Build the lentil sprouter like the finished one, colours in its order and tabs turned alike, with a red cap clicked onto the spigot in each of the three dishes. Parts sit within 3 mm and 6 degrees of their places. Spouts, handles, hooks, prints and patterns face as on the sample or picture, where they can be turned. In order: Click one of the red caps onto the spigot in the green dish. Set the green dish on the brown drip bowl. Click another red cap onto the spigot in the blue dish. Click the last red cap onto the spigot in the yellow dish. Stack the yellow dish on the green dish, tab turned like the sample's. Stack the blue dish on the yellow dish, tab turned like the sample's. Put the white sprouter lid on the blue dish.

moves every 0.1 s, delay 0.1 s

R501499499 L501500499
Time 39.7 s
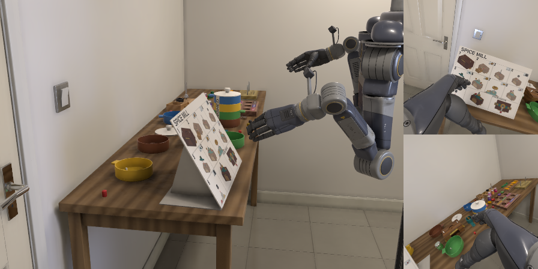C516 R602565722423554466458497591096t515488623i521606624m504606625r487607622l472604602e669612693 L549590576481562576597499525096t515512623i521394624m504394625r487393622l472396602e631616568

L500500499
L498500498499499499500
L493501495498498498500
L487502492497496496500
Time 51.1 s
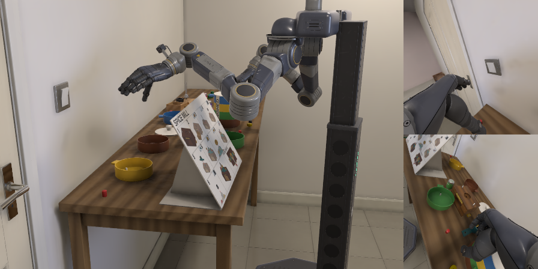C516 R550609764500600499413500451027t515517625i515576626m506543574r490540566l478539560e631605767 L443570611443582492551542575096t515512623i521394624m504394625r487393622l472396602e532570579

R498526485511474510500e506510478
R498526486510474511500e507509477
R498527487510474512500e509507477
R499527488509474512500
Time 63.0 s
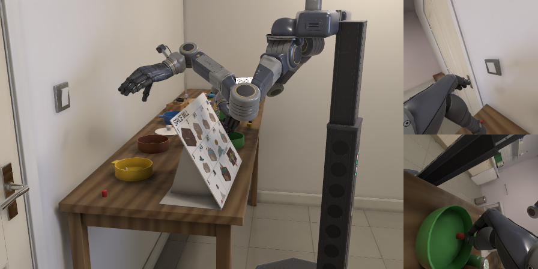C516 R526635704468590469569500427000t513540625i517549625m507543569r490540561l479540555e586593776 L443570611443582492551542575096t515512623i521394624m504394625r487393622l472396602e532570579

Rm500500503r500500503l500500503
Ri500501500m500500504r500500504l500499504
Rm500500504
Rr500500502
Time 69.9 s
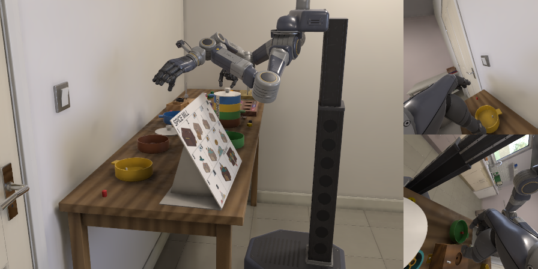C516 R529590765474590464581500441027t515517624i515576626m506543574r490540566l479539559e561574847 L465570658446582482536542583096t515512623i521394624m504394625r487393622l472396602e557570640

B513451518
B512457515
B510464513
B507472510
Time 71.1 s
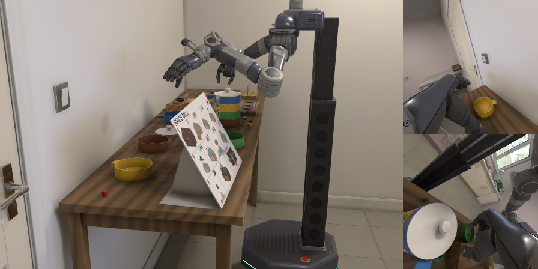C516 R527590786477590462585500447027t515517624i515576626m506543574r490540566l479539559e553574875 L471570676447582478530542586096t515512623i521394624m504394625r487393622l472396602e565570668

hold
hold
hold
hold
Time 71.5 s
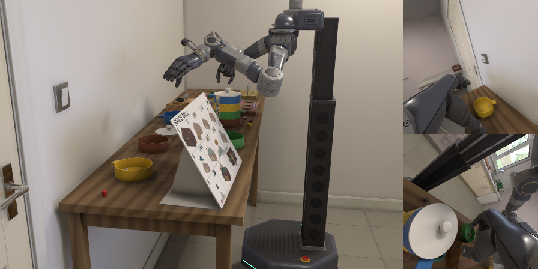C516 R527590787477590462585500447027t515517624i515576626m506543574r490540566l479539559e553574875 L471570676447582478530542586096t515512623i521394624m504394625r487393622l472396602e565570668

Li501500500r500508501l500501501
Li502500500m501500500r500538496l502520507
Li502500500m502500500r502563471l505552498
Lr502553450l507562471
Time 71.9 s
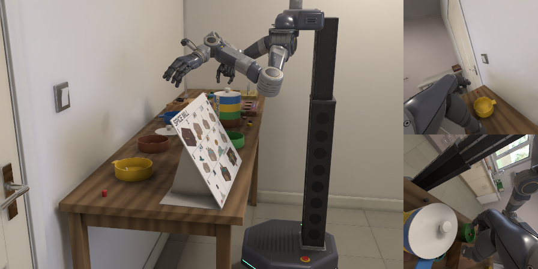C516 R527590787477590462585500447027t515517624i515576626m506543574r490540566l479539559e553574875 L471570676447582478530542586096t515512623i523395624m505394625r487420621l473409608e565570668

Lr502525452l505540452
Lr501504474l502513464
Ll500500483
Lr500500498
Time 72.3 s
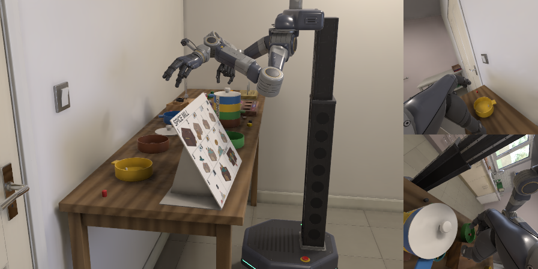C516 R527590787477590462585500447027t515517624i515576626m506543574r490540566l479539559e553574875 L471570676447582478530542586096t515512623i523394624m506394625r490460568l478462564e565570668

L504499504500503499500t500492501i500511501m500508500r500500498l500499497
L508499508501509497500t500488501i500515501m500512500
L514501511502517495500t500488501i501513500m500512500
L520503514502523493500t500488500i501511500m500512500e534501492
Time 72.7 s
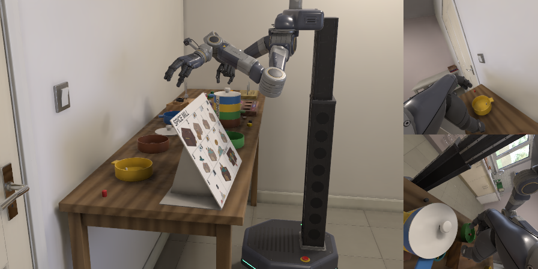C516 R527590787477590462585500447027t515517624i515576626m506543574r490540566l479539559e553574875 L473571678448584484540540583083t515503624i523407625m506403625r490460566l478461560e567571667

L523504517502527491500t500487500i500512500m500512500e538498492
L524506519501529490500t500488500i500512500m500512500e536498495
L523509520500529490500t500488500i500511500m500512500e534497497
L522511520498529490500t500490500i500505500m500511500e530494497
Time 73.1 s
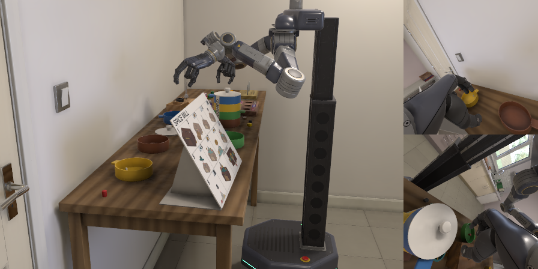C516 R528590787477590462585500447027t515517624i515576626m506543574r490540566l479539559e553574875 L484574688461592507578529555050t515486624i524423625m506420625r490460566l478461560e587571664

L523513520497529490500t500497500i500504500m500505500
L523514520496529491500t500498500m500503500
L523516521495530491500
L523518521494530492500t501489498i499505499m500506498r500499498l501500498
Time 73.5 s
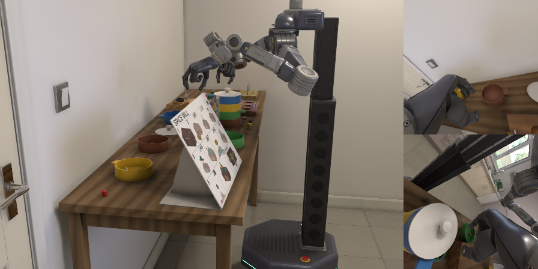C516 R527590787477590462585500447027t515517624i515576626m506543574r490540566l479539559e553574875 L493580695477596514596521519041t515482624i524427625m506426625r490460566l478461560e595569664

L523518521493529493500t500498500i500501500m500501500r500499500l501500500
L523519521492529493500t500491498i500504499m500504499r500500499l501500499e504497499
L522521521492530494500t499503501i500498501m501498501r500500501l500500501e501498499
L522522520491530496500e500501500
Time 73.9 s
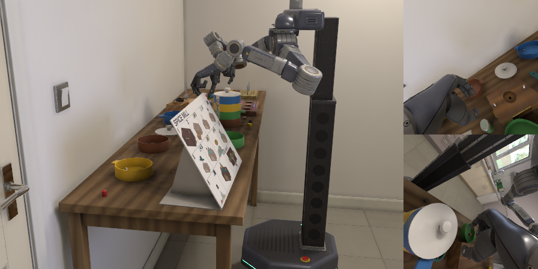C516 R527590787477590462585500447027t515517624i515576626m506543574r490540566l479539559e553574875 L503589704493599510596509473030t515474623i524430625m506430625r490460565l479461559e599568664

L522523521491529497500t500505501m500497501r500500501e499502500
L523524521490529498500i500499500e498503501
L522524520490529499500e498504501
L522525520491530500500e498504501
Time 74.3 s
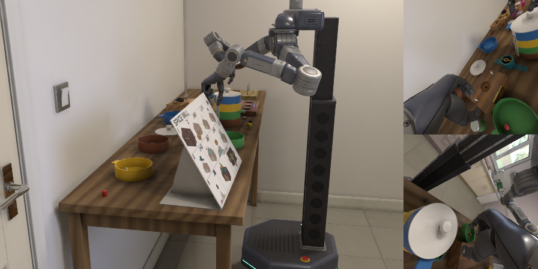C516 R527590787477590462585500447027t515517624i515576626m506543574r490540566l479539559e553574875 L513600712499600497575499434037t515479624i523428626m506427625r490460566l479461560e599569664

L522526519491530502500e498504502
L521526518491529503500e497504502
L521526518491529503500e498503500
L521527517491529504500
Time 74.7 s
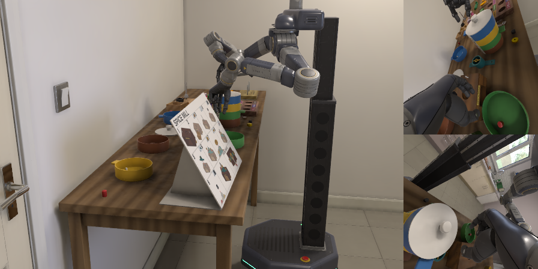C516 R527590787477590462585500447027t515517624i515576626m506543574r490540566l479539559e553574875 L522612720492598485538489408037t515479624i523427626m506427625r490460566l479461560e599571665

L520526516492528505500
L518525514494527506500e500499500
L515521511495523505500e496489495
L512516508496517504500e492481491
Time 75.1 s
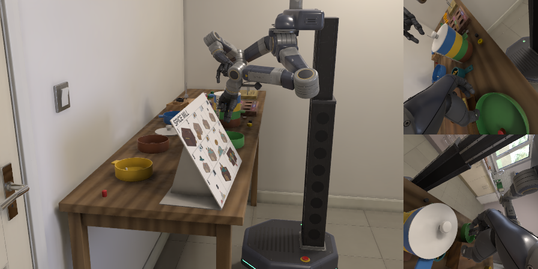C516 R527590787477590462585500447027t515517624i515576626m506543574r490540566l479539559e553574875 L529623726476595481499480402037t515479624i523427626m506427625r490460566l479461560e599572665

L508511506498512503500e491483492
L505507504499508502500e493489495
L504504502499505501500e495493497
Le497497499
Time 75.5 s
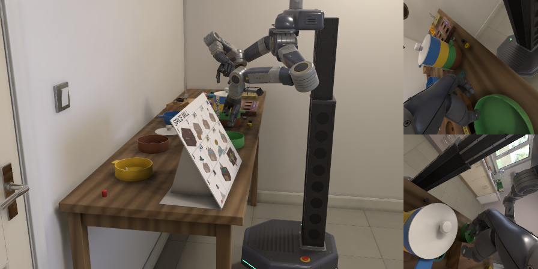C516 R527590787477590462585500447027t515517624i515576626m506543574r490540566l479539559e553574875 L532628728469593482483476404037t515479624i523427626m506427625r490460566l479461560e596565662

hold
hold
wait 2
L501508500t500495500i500506500m500505500e496496498
L501517500e491491496
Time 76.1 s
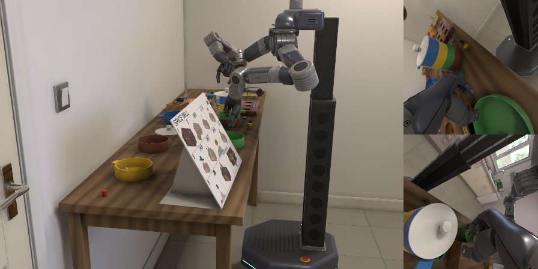C516 R527590787477590462585500447027t515517624i515576626m506543574r490540566l479539559e553574875 L532628728469593482482476405037t515479624i523427626m506427625r490460566l479461560e596564662

L501519500t500495500i500506500m500506500e488490496
L501518500t500496500i500506500m500505500e490492496
L501517500t500496500i500506500m500505500e493499499
L501514500t500496500i500506500m500506500e496504501
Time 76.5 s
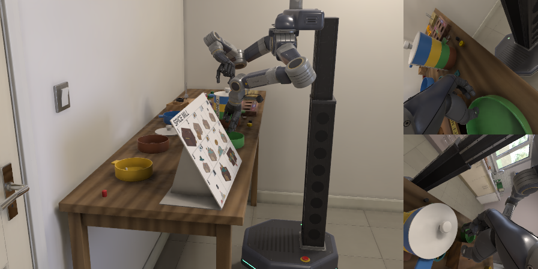C516 R527590787477590462585500447027t515517624i515576626m506543574r490540566l479539559e553574875 L532636728469593482483476405024t515473624i523435626m506434626r490460566l479461560e592560660

L501507501t500496500i500506500m500506500
Lt500496500i500506500m500506500
Lt500495500i500507500m500506500
Lt500495500i500507500m500506500
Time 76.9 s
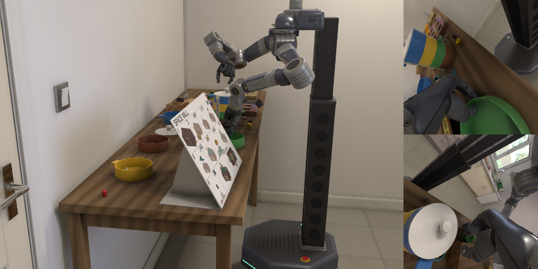C516 R527590787477590462585500447027t515517624i515576626m506543574r490540566l479539559e553574875 L532640728469593482483476405011t515468624i524443626m506442626r490460566l479461560e591561661

Lt500495500i500502499m500506499
Lt500495500i500500499m500505500
Lt500498500i500501499m500501500
Lt500495498i500505498m500501499l500500499
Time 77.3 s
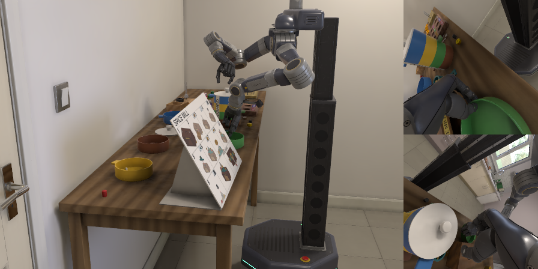C516 R527590787477590462585500447027t515517624i515576626m506543574r490540566l479539559e553574875 L532640728469593482483476405001t515464625i523448626m506448625r490460566l479461560e591561661

Lt501491497i499507498m500503498r500500497l500500497
Lt501487495m500504497l501500497
Lm500503498r500500497l501499497
Lt501487496i498507498m500503499r500500497l501499498
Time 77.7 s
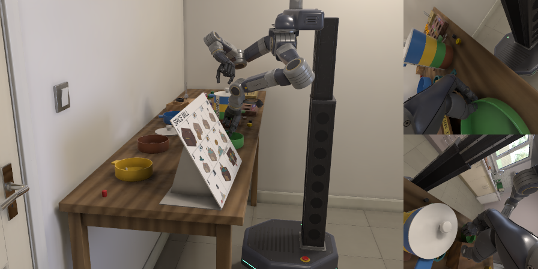C516 R527590787477590462585500447027t515517624i515576626m506543574r490540566l479539559e553574875 L532640728469593482483476405000t516463624i524450626m506450624r490460564l479461557e591561661

Li498508497l501499498
Lr500500497l500500498
hold
Li498506498r500499497l500500498
L501497501
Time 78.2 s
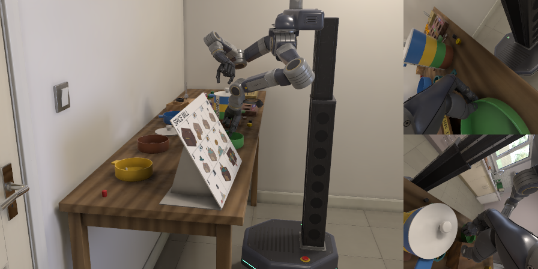C516 R527590787477590462585500447027t515517624i515576626m506543574r490540566l479539559e553574875 L532640728469593482483476405000t516464625i525451625m506451624r490460560l479460554e591561661

L501485501
L502471500500500500500r500499498l500499498
L508458501500499500500e500462492
L513449501500498500500e504455494
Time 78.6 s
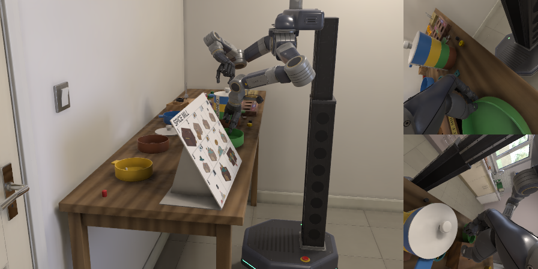C516 R527590787477590462585500447027t515517624i515576626m506543574r490540566l479539559e553574875 L532634728469593482483476404000t516464625i525450626m506451624r490459557l479460552e592558660

L507445499500497500500r499499499l500499500e507461498
Re500500500 L496445496500496500500e505469499
Re500499500 L480451491499496500500e493476500
L466459487499495500500e482483499
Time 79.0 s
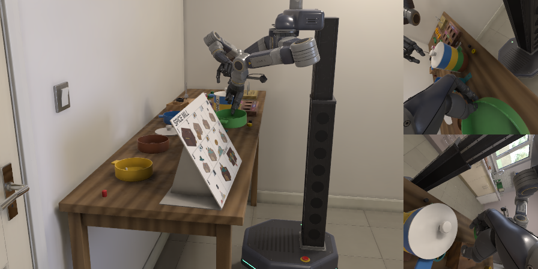C516 R528590787477590462585500447027t515517624i515576626m506543574r490540566l479539559e553574875 L534611727470594481487477404000t516464625i525450626m507450625r490458556l478458551e595540658

R500500501 L455469486500495500500e472496499
L449479485500495500500e466500500
L447487484499495500500e462501502
L447492484499496501500e461501505
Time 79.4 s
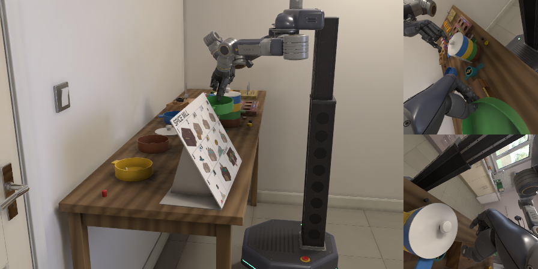C516 R527590787477590462585500447027t515517624i515576626m506543574r490540566l479539559e553574875 L515597721472594480494477403000t516464625i525450626m507450624r490457556l478458551e584537658

L447497485499496501500e461500507
L447501485499496501500e462501509
L447505485499496501500e460506512
L446508485499496501500e461509514
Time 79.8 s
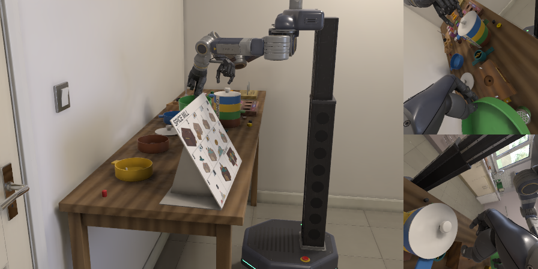C516 R527590787477590462585500447027t515517624i515576626m506543574r490540566l479539559e553574875 L487596713473594477501477403000t516464625i525450626m507450625r490457556l478458551e563539662

L447512486499496501500e460508518
L449515487499496501500e460511521
L451515488499496501500m499504498r500499500e463511523
L456516488499496501500e465511525
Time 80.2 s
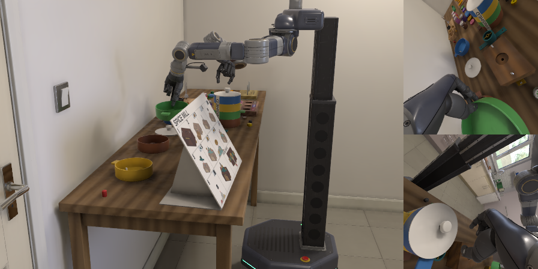C516 R527590787477590462585500447027t515517624i515576626m506543574r490540566l479539559e553574875 L466601707475594476506477403000t516464625i525450626m507450625r490457556l478458551e550542669

L465514491499497501500e470511524
L474511494498498501500e475508522
L484508496e484506516
L491504497499499501500e488502511
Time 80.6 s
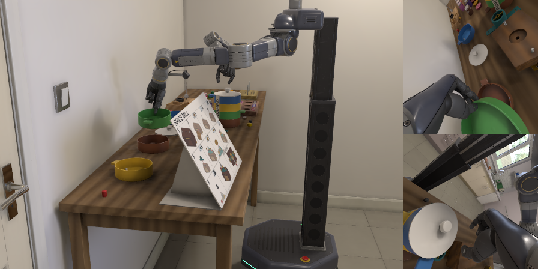C516 R527590787477590462585500447027t515517624i515576626m506543574r490540566l479539559e553574875 L449607703476594475510477403000t516464625i525450626m506451624r490457556l478458551e537546679

L497502499
hold
hold
hold
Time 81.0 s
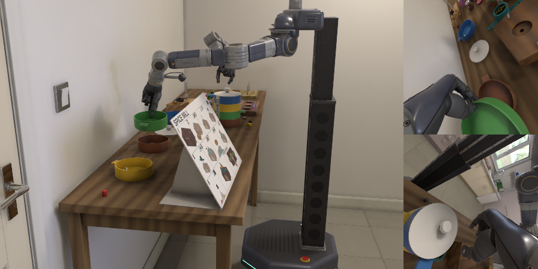C516 R527590787477590462585500447027t515517624i515576626m506543574r490540566l479539559e553574875 L446609702476594474511477403000t516464625i525450626m506451624r490457556l478458551e534547681

L501498501
L501498501499500500500
hold
hold
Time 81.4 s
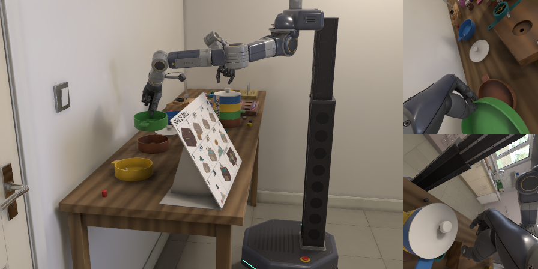C516 R527590787477590462585500447027t515517624i515576626m506543574r490540566l479539559e553574875 L446609702476594474511476404000t516464625i525450626m506451624r490457556l478458551e534547681

hold
hold
L502497501
hold
Lt502487495i497508497m500504497
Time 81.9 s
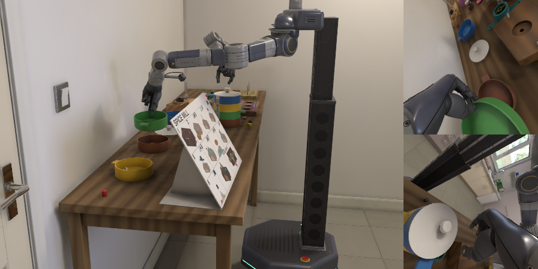C516 R527590787477590462585500447027t515517624i515576626m506543574r490540566l479539559e553574875 L446609702476593474511476404000t516464625i525450626m506451624r490457556l478458551e534547681

hold
hold
L500506516497498500500
L498514530495496500500
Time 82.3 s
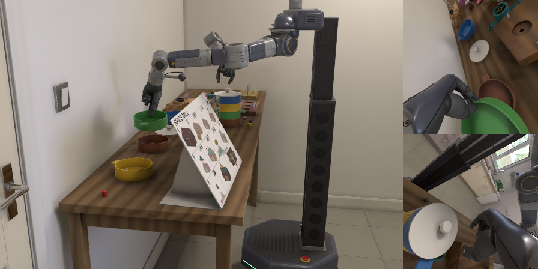C516 R527590787477590462585500447027t515517624i515576626m506543574r490540566l479539559e553574875 L446609702476593473512476404000t516464624i525450626m506451624r490457556l478458551e534547681

L498520536495496501500
L498522533495496501500e488503514
L500521523496497500500
L501518512
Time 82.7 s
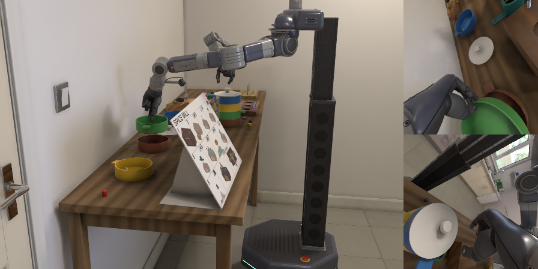C516 R527590787477590462585500447027t515517624i515576626m506543574r490540566l479539559e553574875 L445619717478591465518469407000t516464624i525450626m506451624r490457556l478458551e531549686

L502515504
L502510501
L502507501
L502506501
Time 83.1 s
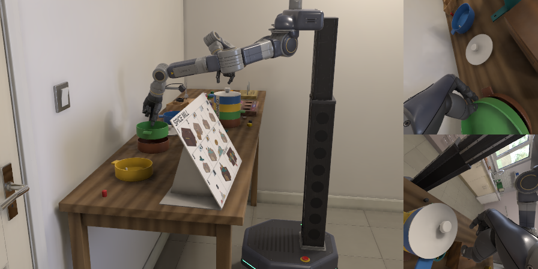C516 R527590787477590462585500447027t515517624i515576626m506543574r490540566l479539559e553574875 L445625718478591465518469407000t516464624i525450626m506451624r490457556l478458551e529552688

L501506501
L501506501
L501506501
L502506501
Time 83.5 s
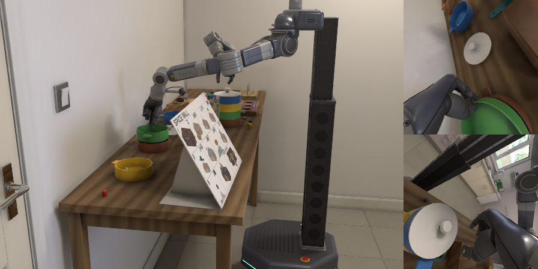C516 R527590787477590462585500447027t515517624i515576626m506543574r490540566l479539559e553574875 L445629718478591465518469407000t516464624i525450626m506451624r490457556l478458551e529554689

hold
hold
hold
L501497501
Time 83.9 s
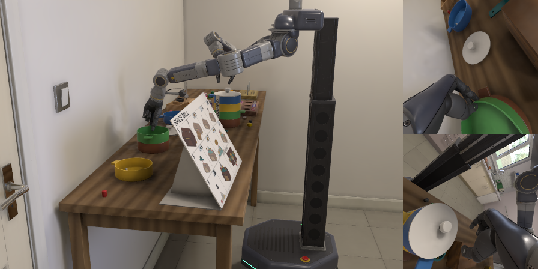C516 R527590787477590462585500447027t515517624i515576626m506543574r490540566l479539559e553574875 L445630718478591465518469407000t516464624i525450626m506451623r490457556l478458551e529555689

L501496501
hold
L502498502499499499500
L503499501
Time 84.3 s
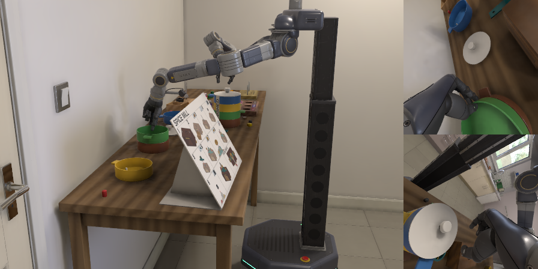C516 R527590787477590462585500447027t515517624i515576626m506543574r490540566l479539559e553574875 L445630718478591465519469407000t516464624i525450626m506451624r490457556l478458551e529555689

L503500501499499500500
L502500501
hold
hold
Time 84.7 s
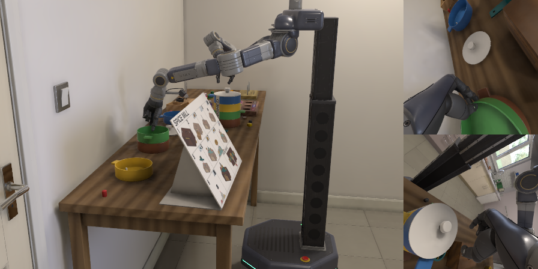C516 R527590787477590462585500447027t515517624i515576626m506543574r490540566l479539559e553574875 L445630718479591464520468407000t516464624i525451626m506451624r490457556l478458551e529555689

L502499501
hold
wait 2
R494499508500507500500 Lt501493498i498504499m500502499
R485499517500515500500 Lt499500500i500499500m500501500
